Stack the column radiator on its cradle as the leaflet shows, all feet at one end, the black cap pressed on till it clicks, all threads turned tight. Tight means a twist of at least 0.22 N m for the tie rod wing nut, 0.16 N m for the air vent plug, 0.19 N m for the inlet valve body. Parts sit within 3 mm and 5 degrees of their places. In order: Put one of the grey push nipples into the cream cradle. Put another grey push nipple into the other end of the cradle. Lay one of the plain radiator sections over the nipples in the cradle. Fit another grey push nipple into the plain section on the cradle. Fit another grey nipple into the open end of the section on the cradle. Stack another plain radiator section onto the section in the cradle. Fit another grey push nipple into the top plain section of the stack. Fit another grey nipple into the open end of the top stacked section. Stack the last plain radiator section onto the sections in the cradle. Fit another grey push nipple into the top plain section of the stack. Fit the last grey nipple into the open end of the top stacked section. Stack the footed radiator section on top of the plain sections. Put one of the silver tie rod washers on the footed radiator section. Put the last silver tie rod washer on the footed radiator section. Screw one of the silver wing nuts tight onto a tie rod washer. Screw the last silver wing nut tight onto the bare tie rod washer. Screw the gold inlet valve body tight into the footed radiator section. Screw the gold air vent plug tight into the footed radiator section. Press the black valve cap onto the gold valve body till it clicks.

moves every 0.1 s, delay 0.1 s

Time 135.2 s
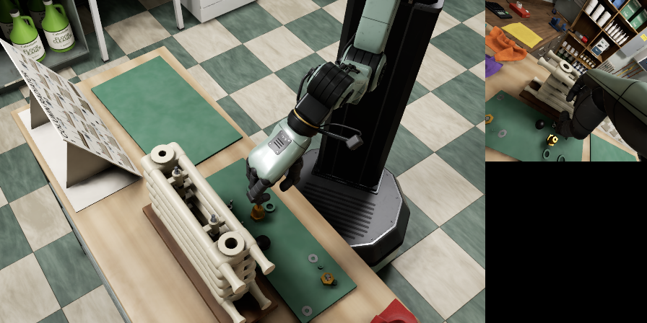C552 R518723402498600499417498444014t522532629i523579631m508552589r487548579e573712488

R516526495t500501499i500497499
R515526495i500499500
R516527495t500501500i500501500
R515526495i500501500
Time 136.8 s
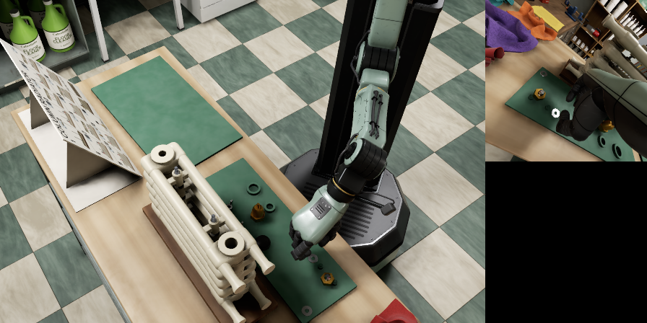C552 R542767395500600500418500443012t522534629i523578630m508552589r487548579e585717499

R500509500
R500504500
hold
hold
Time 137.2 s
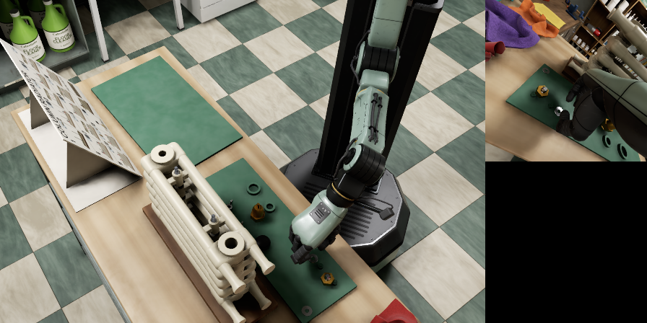C552 R543771394500600500418500443012t522534629i523578630m508552589r487548579e585717499

R500506500
R500513500
R500514500
R500512500
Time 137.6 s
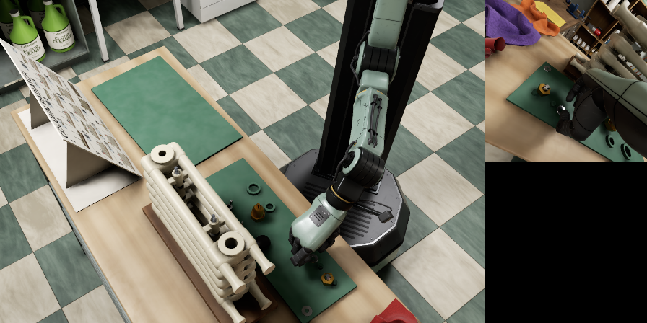C552 R543775394500600500418500443012t522534629i523578630m508552589r487548579e585717499

R500511500
R500509501
R500505500
hold
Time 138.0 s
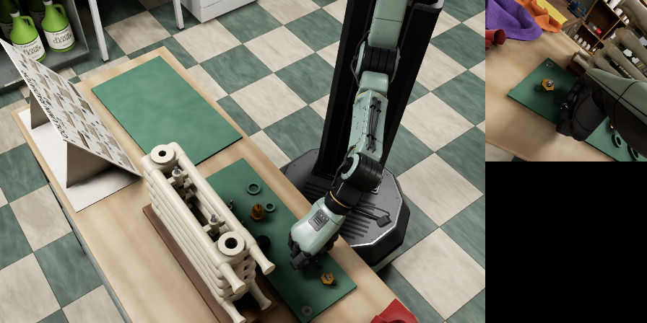C552 R543779394500600500418500443012t522534629i523578630m508552589r487548579e585717499

hold
Ri500501501
Rt500503500i500498501
Rt500505500i500496501
hold
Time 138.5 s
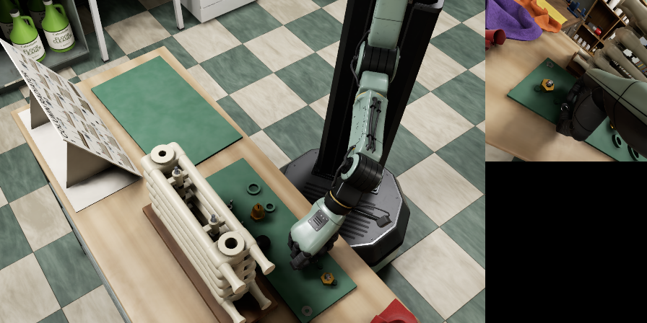C552 R542779394500600500418500443011t522535629i524578630m508552589r487548579e585717499

Ri500495500
Rt500497500i500500501
Rt500499499i500498499m500500499r500500499
Rt501502498i501496498m500500496r500500496
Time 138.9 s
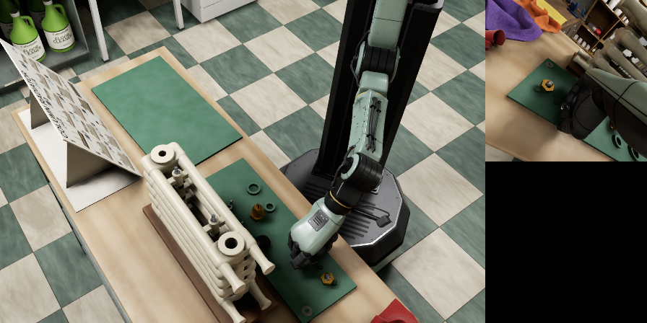C552 R542778394500600500418499443007t522537629i524575631m508552589r487548579e585717499

Rt500503499
Rm500500496r500500496
Rm500500496r500500497
R500499500i500497500r500500497
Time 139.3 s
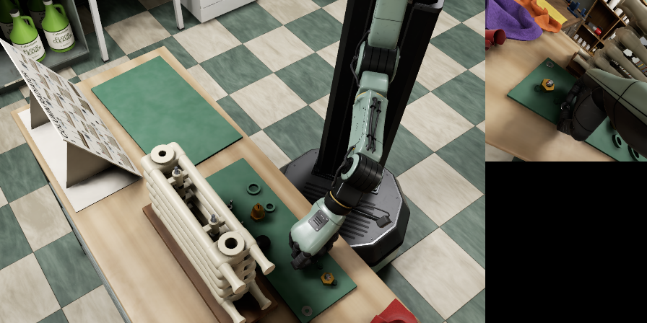C552 R543779394500600500418500443007t522537628i524574630m508553585r487549575e585717499

R500495500m500500496r500501497
R500492500
R500491500m500501497r500501498
R500487500m500501500r500501500
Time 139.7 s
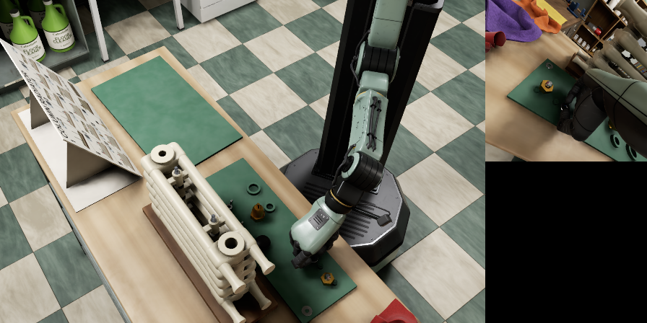C552 R543777394500600500418500443007t522537629i524573631m508553580r487549571e585717499

R499481500m500500501
R495472500m500499502r500500502
R488463501
R481456501
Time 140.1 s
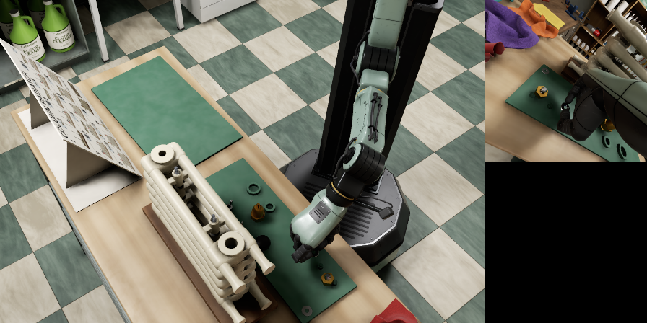C552 R542768394500600500418499443007t522537629i524573631m508553580r487550572e585717499

R477454501500499501500
R475453502t501503499
R474453502t501504499r500500499
R474454501500500500500i501496499m500501499
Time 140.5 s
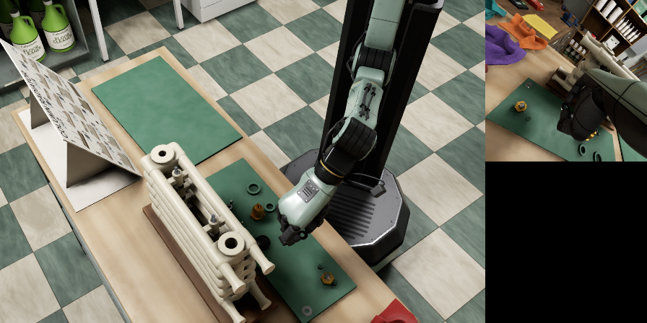C552 R532749395499600499419498442007t522537629i524573631m508552581r487550573e582715495

R473454501m500501498r500501498
R472455500500500501500i501497499
R468458497t500503499i500498498m501500500r499500500
R464463494m500500502r500499501
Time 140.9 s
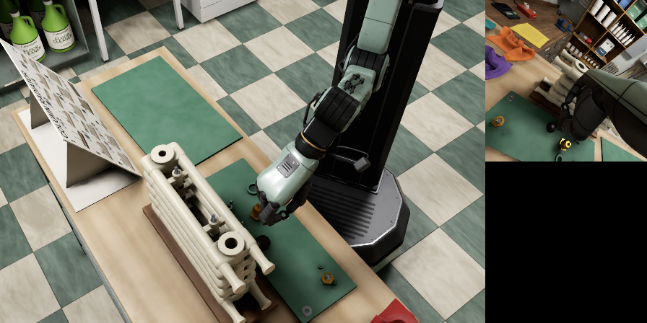C552 R520728395498600498419498442007t522537629i524573631m508553579r487551571e575711487

R459469491r500499502
R455474488501501499500
R454479486
R456484486
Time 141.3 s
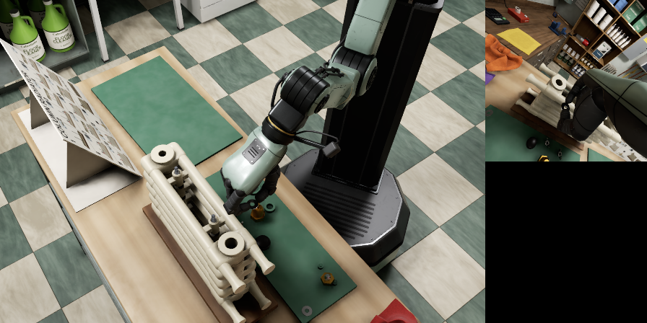C552 R500713391499600500418499443007t522537629i524573630m508553581r486550573e559700473

R463492489500500500500t501503499i500497499
R474501492
R488509496m500500499r500500499
R497512499t501504498i501496498m500500498r500501498
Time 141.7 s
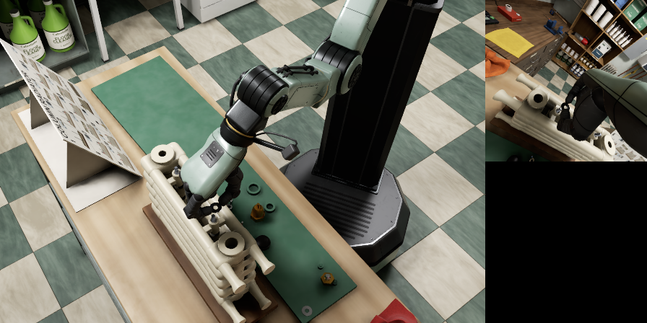C552 R487710386500600501418501443007t522537629i524573630m508553581r486550573e552694469

Ri501496499
Rt500503499i500497499
Rm500500501r500499501
Rm500500502
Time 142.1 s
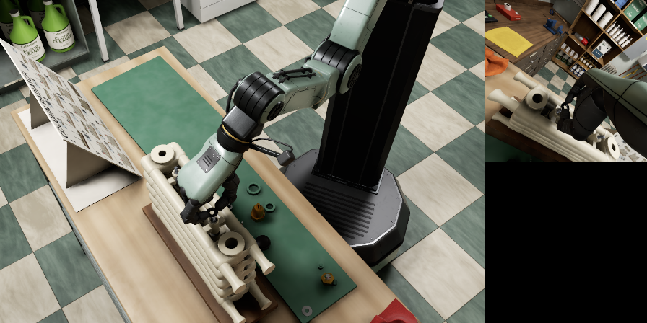C552 R486713386500600500418500443007t522537629i524573631m508553579r486551571e553695470

R501502499r500499502
R502504499
R502506500
R501505500
